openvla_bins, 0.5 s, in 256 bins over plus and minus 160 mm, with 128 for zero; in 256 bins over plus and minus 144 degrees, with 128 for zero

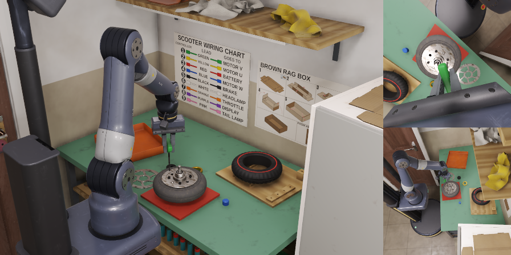R -81 75 1731, 1 89 46, -98 10 -17, 15. Base. Camera 1060, -1 -89 -45

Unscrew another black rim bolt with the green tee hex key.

126 129 126 128 143 136 0 128 128 128
